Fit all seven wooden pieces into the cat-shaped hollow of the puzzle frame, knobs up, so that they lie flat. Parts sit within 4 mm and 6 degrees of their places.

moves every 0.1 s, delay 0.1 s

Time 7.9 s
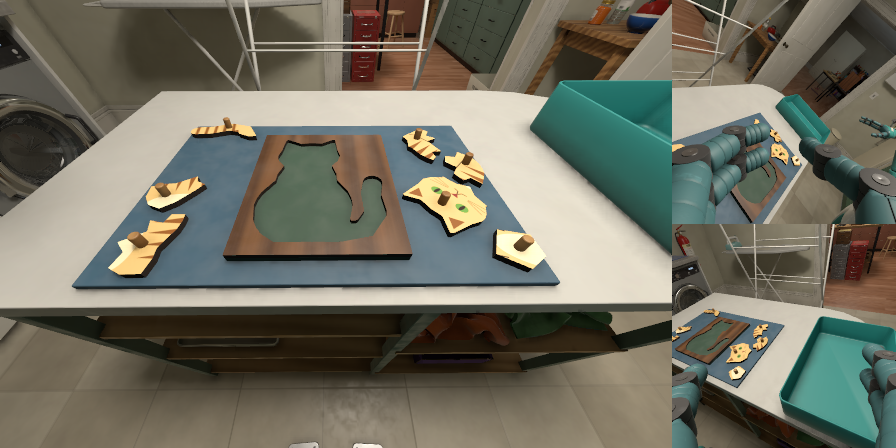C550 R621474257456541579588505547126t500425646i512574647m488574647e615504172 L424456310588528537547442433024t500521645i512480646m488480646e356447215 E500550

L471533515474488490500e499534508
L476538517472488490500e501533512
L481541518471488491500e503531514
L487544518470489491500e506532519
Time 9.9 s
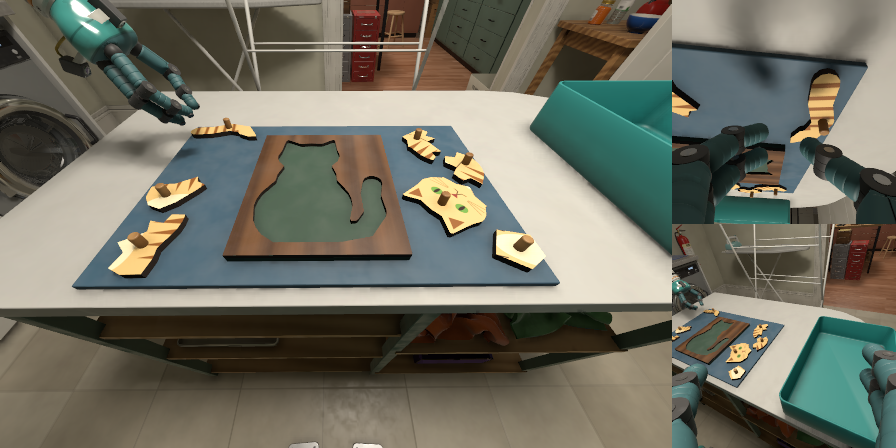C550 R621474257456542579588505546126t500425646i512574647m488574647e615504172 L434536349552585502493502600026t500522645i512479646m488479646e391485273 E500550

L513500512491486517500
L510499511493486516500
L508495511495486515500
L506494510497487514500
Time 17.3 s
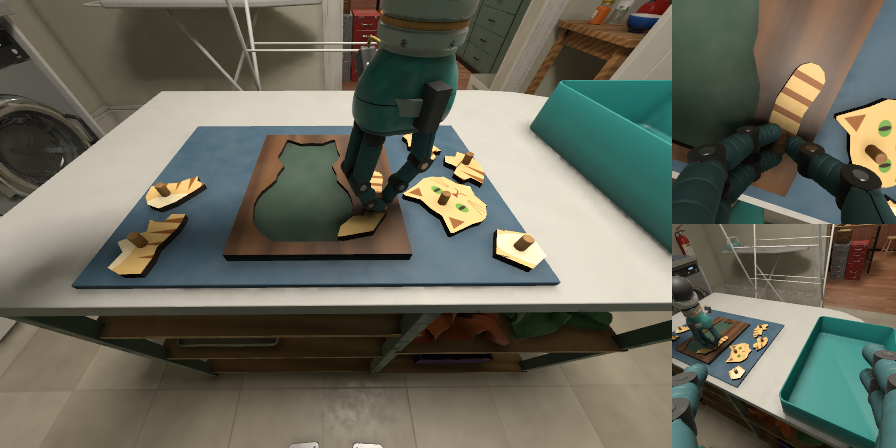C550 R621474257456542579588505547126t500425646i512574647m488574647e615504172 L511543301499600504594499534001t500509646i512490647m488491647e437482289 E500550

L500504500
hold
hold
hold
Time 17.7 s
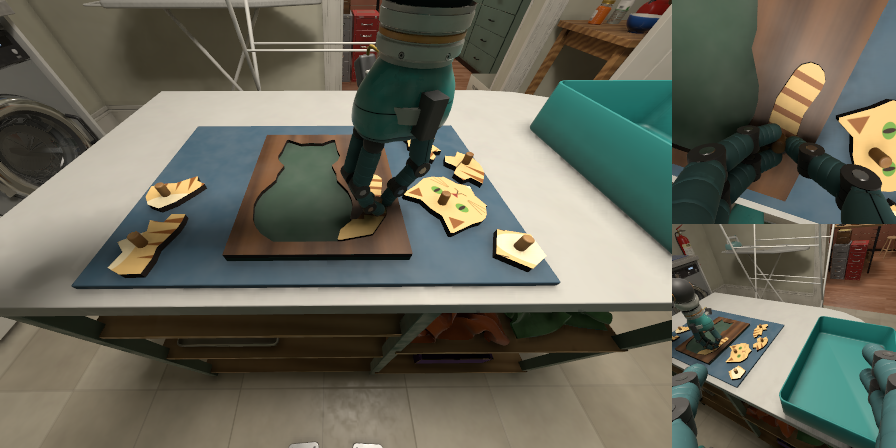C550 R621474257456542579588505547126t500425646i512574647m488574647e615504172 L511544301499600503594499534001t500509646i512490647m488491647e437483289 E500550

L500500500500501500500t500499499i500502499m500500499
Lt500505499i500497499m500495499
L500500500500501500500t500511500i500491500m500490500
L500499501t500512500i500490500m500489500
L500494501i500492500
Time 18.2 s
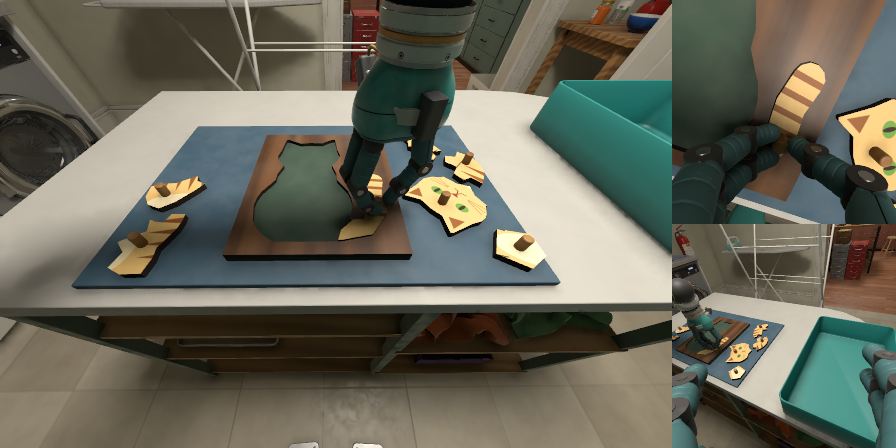C550 R621474257456542579588505547126t500425646i512574647m488574647e615504172 L511544301499600504595499533010t500514645i512487647m488487646e437483289 E500550

L499488500
L498484500m500498500
L494484501500499500500
L484489503500497500500
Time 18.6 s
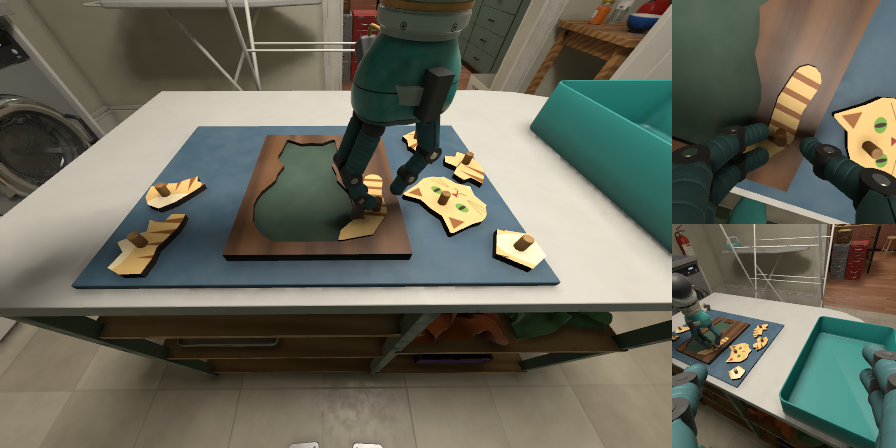C550 R621474257456542579588505547126t500425646i512574647m488574647e615504172 L510540301499600504595499532026t500522646i512479647m488480646e436481290 E500550

L471495504499495500500
L458499506499492500500
L448500508499491500500e452503491
L443500508499490500500
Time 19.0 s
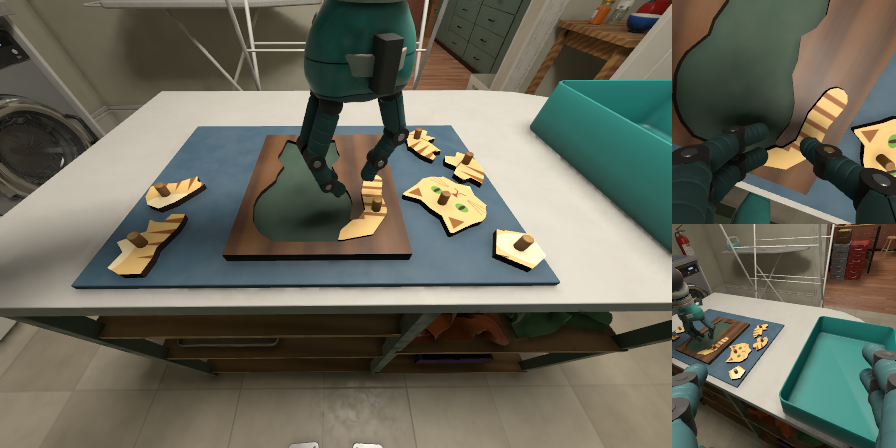C550 R621474257456542579588505547126t500425646i512574647m488574647e615504172 L498536303499600503592499540026t500522646i512479647m488479646e425479289 E500550

L443500508499490500500
L443500508499490500500
L443501508499490500500
L443500508499490500500
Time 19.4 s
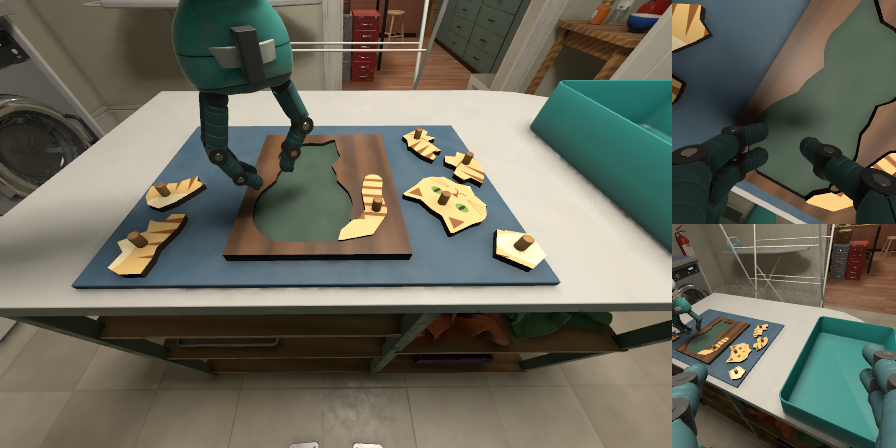C550 R621474257456541579588505547126t500425646i512574647m488574647e615504172 L473536307500600502585499553026t500522646i512479647m488479646e402478282 E500550

L443500509499490500500
L445500508499490500500
L451501507499491500500
L463503505500493500500
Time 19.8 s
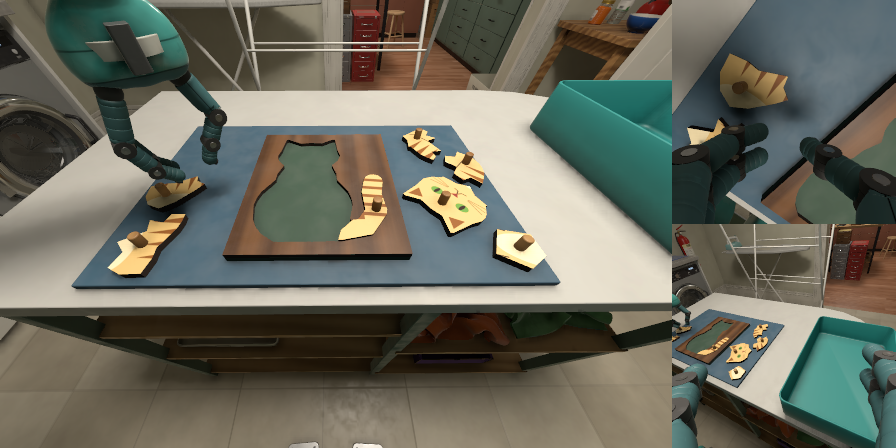C550 R621474257456542579588505547126t500425646i512574647m488574647e615504172 L448536310500600500575500566026t500522646i512479647m488479646e384474271 E500550

L475506504500496500500
L487506502500498501500
L496505501
hold
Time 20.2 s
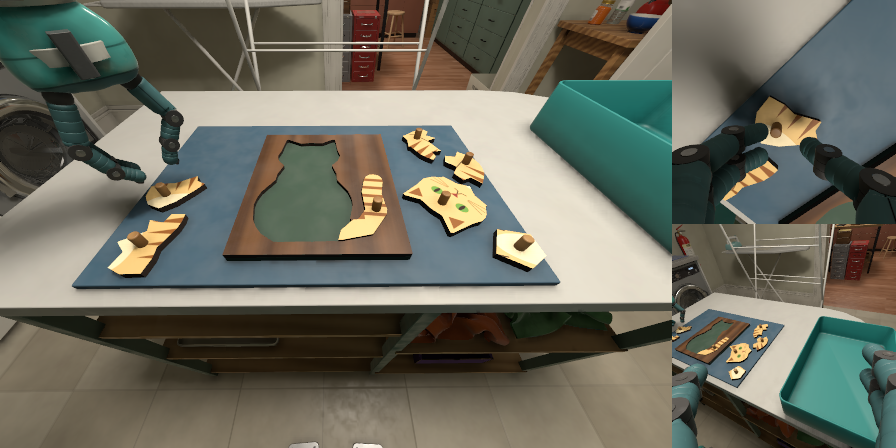C550 R621474257456542579588505547126t500425646i512574647m488574647e615504172 L436538312501600500571500571026t500522646i512479647m488479646e378473265 E500550

L500502500
hold
hold
L500506498499500500500t500495500i500504500m500504500
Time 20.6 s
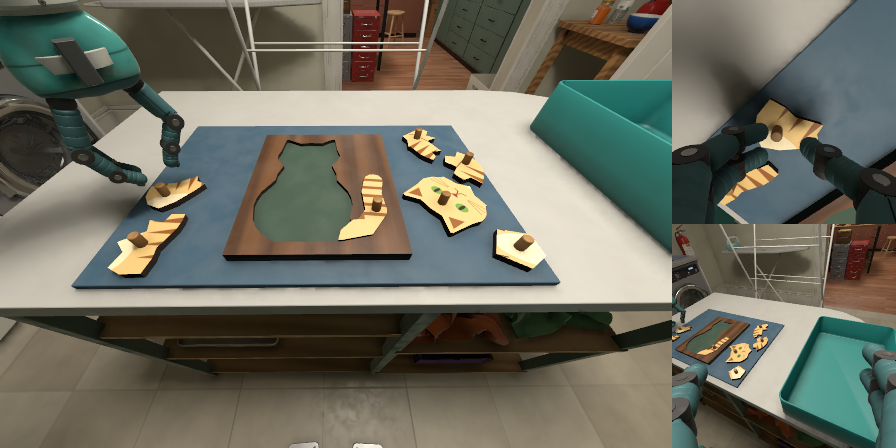C550 R621474257456542579588505547126t500425646i512574647m488574647e615504172 L436539312500600500570500571026t500522646i512479647m488479646e378473265 E500550

L499512497i500505500
L499514497t500495500i500505500m500504500
L500513498t500495500i500505500m500504500
L500510499500500501500t500495500i500505500m500504500
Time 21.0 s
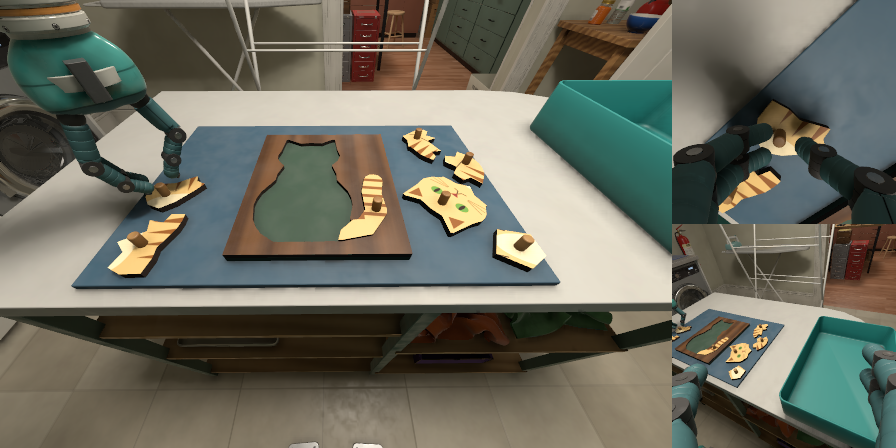C550 R621474257456542579588505547126t500425646i512574647m488574647e615504172 L436543311500600499570501571018t500517646i512483647m488483646e378475265 E500550

L500505500t500495500i500505500m500504500
Lt500495500i500505500m500505500
L500500500t500495500i500505500m500505500
Lt500495500i500505500m500505500
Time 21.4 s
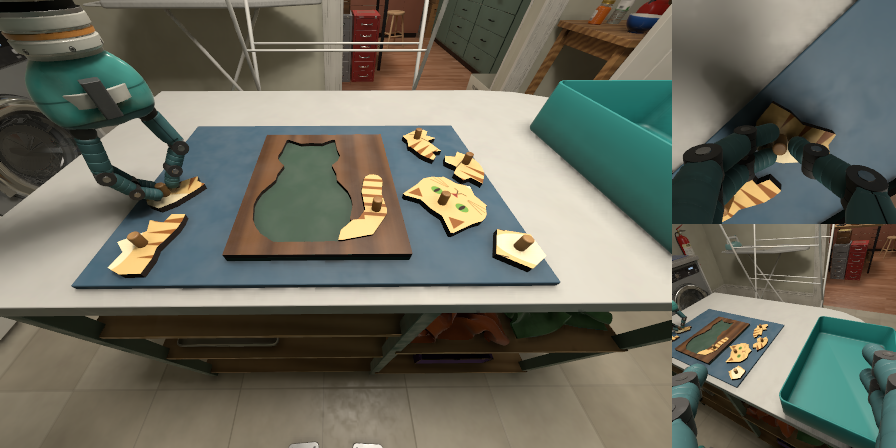C550 R621474257456542579588505547126t500425646i512574647m488574647e615504172 L436546311499600499570501571006t500511646i512489647m488487646e378477265 E500550

Lt500500499i500506500m500501500
Lt500497498i500502499m500502499
hold
L500499500t500495499m500503499
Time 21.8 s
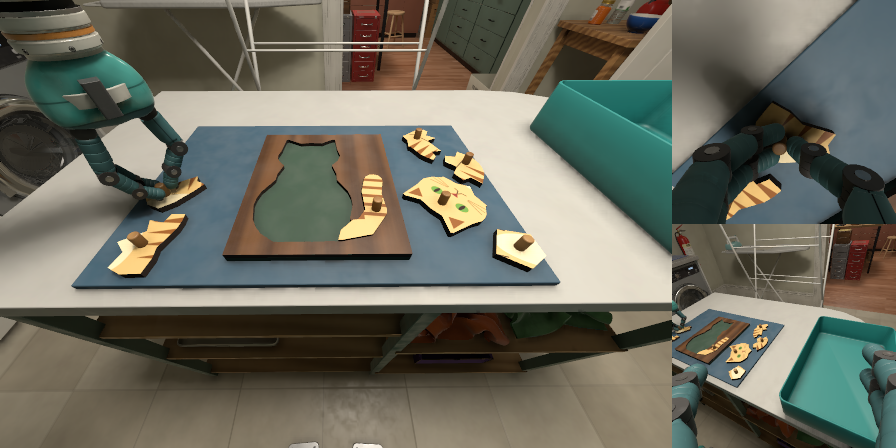C550 R621474257456542579588505547126t500425646i512574647m488574647e615504172 L436546311499600499570501571002t500510646i512492647m488489647e378477265 E500550

L500493500m500502499
L500486500t500497499i500502499
L503480501500503500500
L508476501499507500500
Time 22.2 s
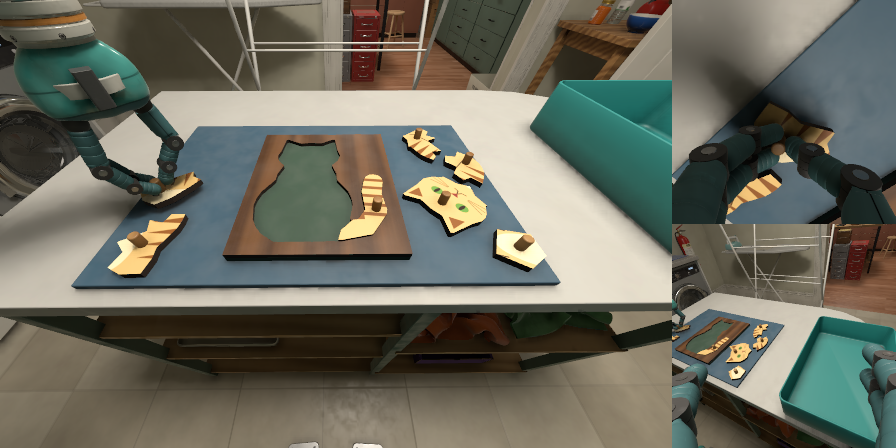C550 R621474257456542579588505547126t500425646i512574647m488574647e615504172 L436544311499600499570501571001t500509646i512491647m488489647e378475265 E500550

L519479502499515499500
L531487503500524499500
L542494505500533500500
L549498505500539500500
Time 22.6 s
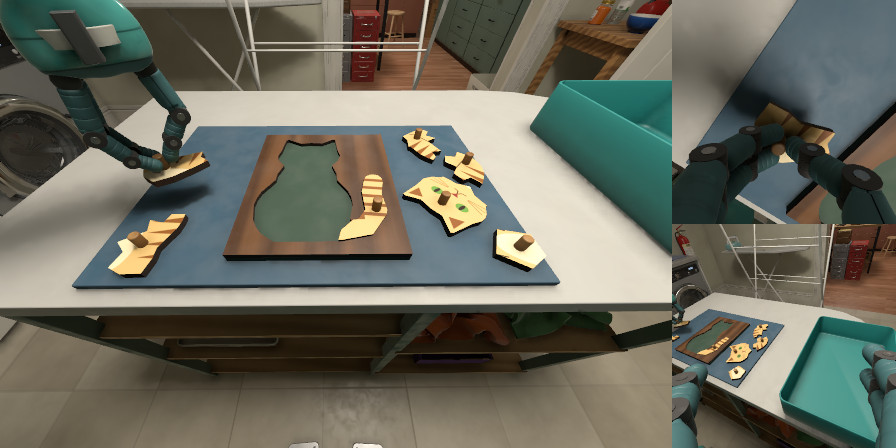C550 R621474257456542579588505546126t500425646i512574647m488574647e615504172 L444535312500600499585501553001t500509646i512492647m488489647e382473270 E500550

L552500506500542499500
L553500505500543499500
L553500505500543500500
L552500505500543500500
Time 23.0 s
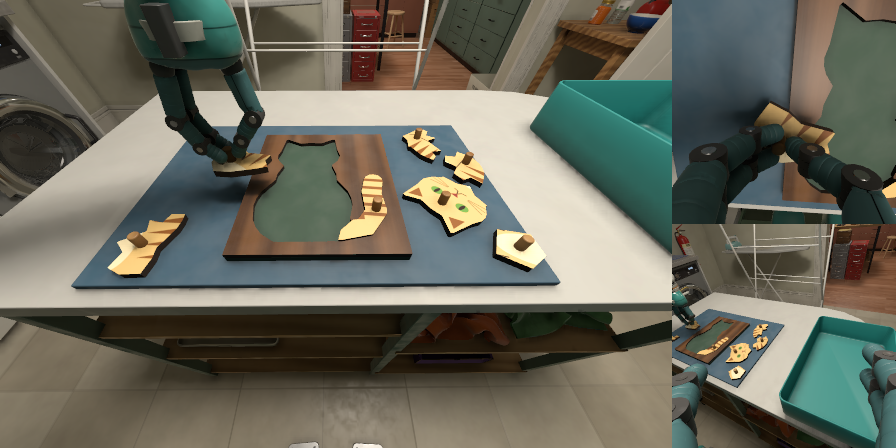C550 R621474257456542579588505546126t500425646i512574647m488574647e615504172 L466534314499600500600501494001t500509646i512492647m488489647e399474282 E500550

L548500505500539499500
L540501504500533499500
L528504502500523499500
L517507501500514499500
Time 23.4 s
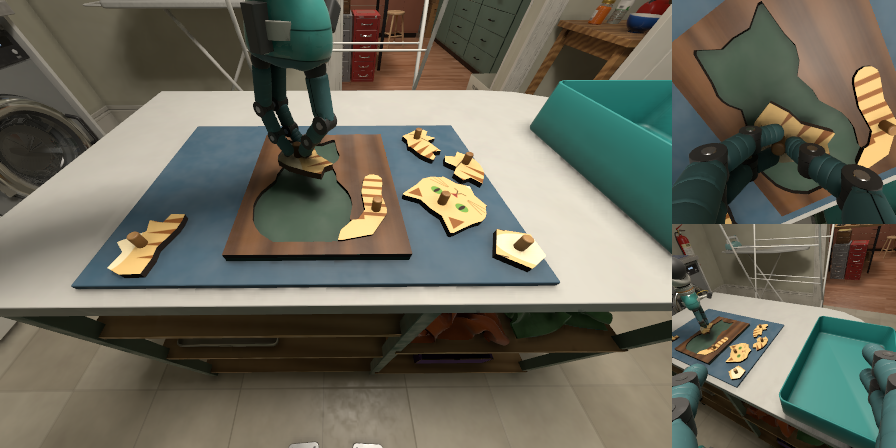C550 R621474257456542579588505546126t500425646i512574647m488574647e615504172 L487535316498600500580502439002t500509646i512492647m488489647e418474289 E500550

L507508501501507500500
L502506501501502500500
L500503500
hold
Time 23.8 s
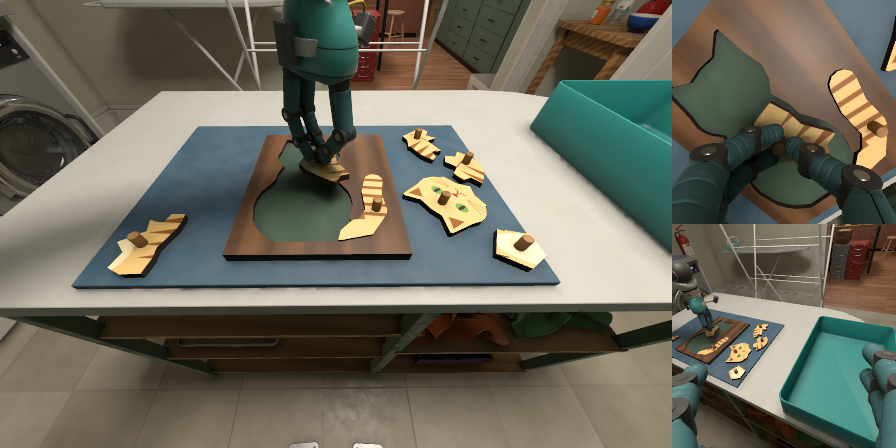C550 R621474257456542579588505547126t500425646i512574647m488574647e615504172 L492537317498600501571502429002t500509646i512492647m488489647e422475290 E500550

hold
hold
L500503500501501501500
L500505500501502501500
L500508500501502501500
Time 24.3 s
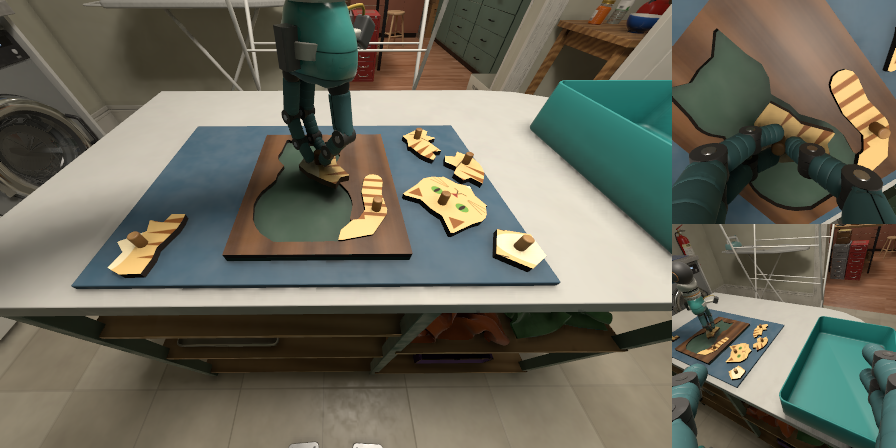C550 R621474257456542579588505547126t500425646i512574647m488574647e615504172 L491538317498600502571502429001t500509646i512492647m488489647e422475290 E500550

L500510500
L500507500
hold
hold
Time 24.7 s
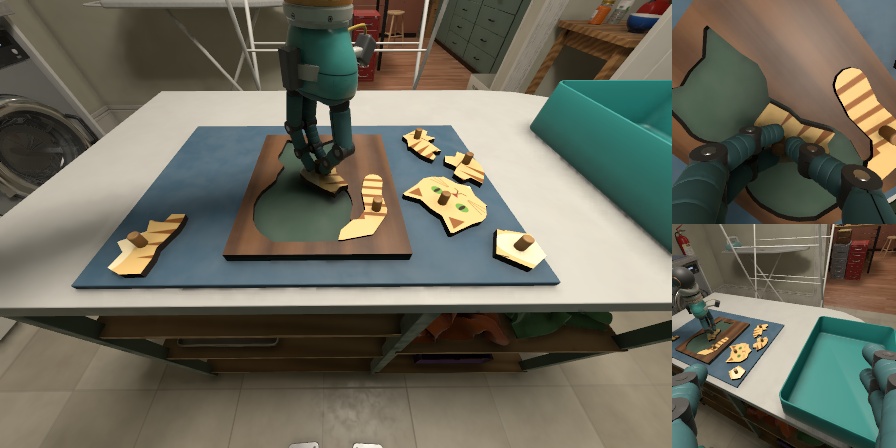C550 R621474257456542579588505547126t500425646i512574647m488574647e615504172 L491542317497600503569504428001t500509646i512492647m488489647e423477289 E500550

L500501500499500499500
hold
L500502500
L500502500i500501500m500504499
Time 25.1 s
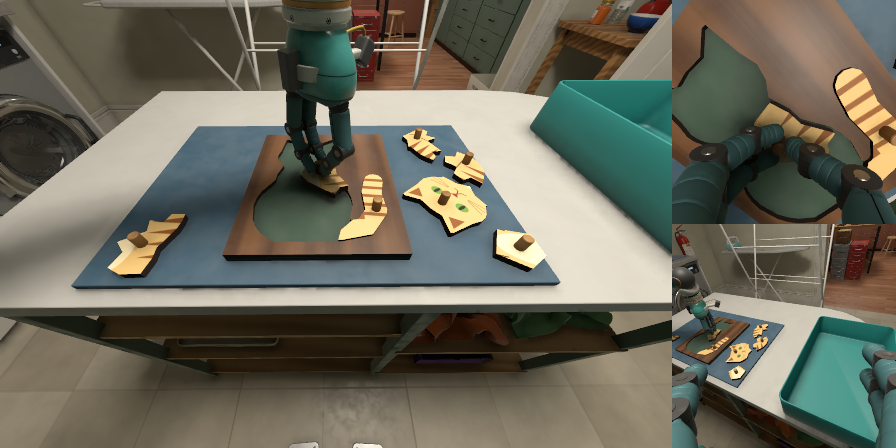C550 R621474257456542579588505547126t500425646i512574647m488574647e615504172 L491542317498600502569503428001t500509646i512492647m488489647e423477289 E500550

L500503500
L500503500
L500503500
L500503500
